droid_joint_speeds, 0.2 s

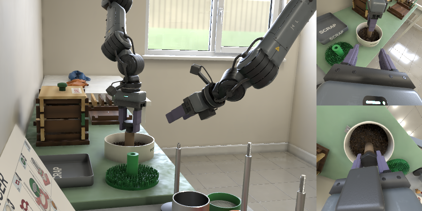R joints 36 14 -103 78 -48 -45 -84, 223 -26 916, 0 0 -100, -73 68 0, 42. L joints -50 9 7 93 -51 4 149, 111 141 992, 46 -70 -55, -83 -55 0, 60. Torso joints 771. Base. Camera 451 1146 1231, -26 -95 -20, -97 26 4

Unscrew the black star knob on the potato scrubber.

[0.47, -0.19, -0.74, 0.06, 0.14, 0.39, -1.45, 0.66, 0.00, 0.00, 0.00, 0.00, 0.00, 0.00, 0.00, 0.36, 0.000, 0.000, 0.000, 0.00]
